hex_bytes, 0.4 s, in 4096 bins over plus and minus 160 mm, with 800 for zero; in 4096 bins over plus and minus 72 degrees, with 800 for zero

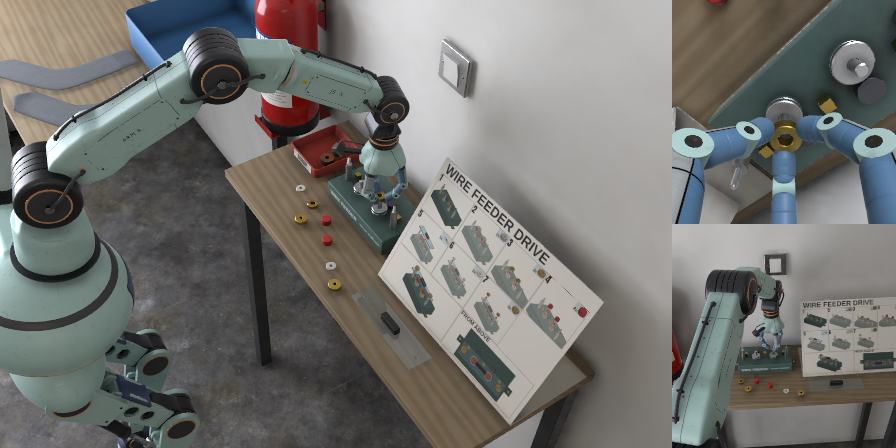R 103 1256 1252, 0 100 0, 64 0 77, 18, tips 0 -17 146, 16 9 146, -14 8 146. Base. Camera 1361, 0 73 68, 100 -1 0

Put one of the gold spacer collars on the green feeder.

7FD7FD867800800800F99800800800800800800800800800800800800
